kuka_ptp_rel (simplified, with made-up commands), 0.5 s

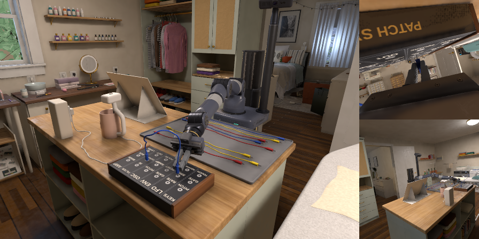R joints -17 85 11 10 17 -10, 916 270 78, 86 31 -39, -33 94 2, 11. Torso joints 459. Base. Camera 1377 697 470, -69 -63 -34, -67 74 -1

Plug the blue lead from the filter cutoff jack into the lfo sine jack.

PTP_REL {A1 0.03, A2 0.92, A3 -0.47, A4 0.56, A5 0.34, A6 -0.32}
GRIP(0.2)
